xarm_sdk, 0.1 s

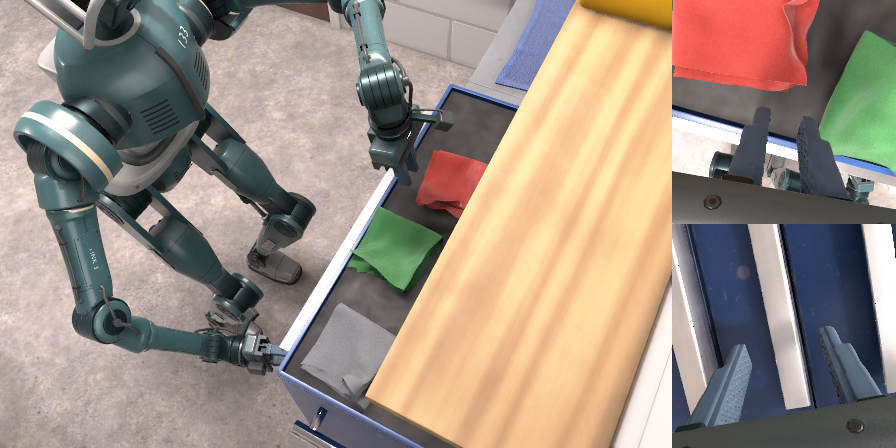R 459 -240 65, 94 34 0, -1 2 100, 54. L 579 52 474, 18 2 -98, 8 -100 -1, 22. Base. Camera 886 -516 1417, -34 38 -86, 86 49 -12
right.set_servo_cartesian([459.3, -240.1, 64.9, 90.0, 1.2, 109.8])
right.set_gripper_position(414)
left.set_servo_cartesian([578.7, 52.1, 474.1, -179.7, -10.6, 4.8])
left.set_gripper_position(172)
base.move(0.0, 0.0, 0.0)

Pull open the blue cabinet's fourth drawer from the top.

right.set_servo_cartesian([461.3, -239.6, 64.4, 90.1, 1.2, 109.8])
base.move(0.1, 0.1, 0.0)
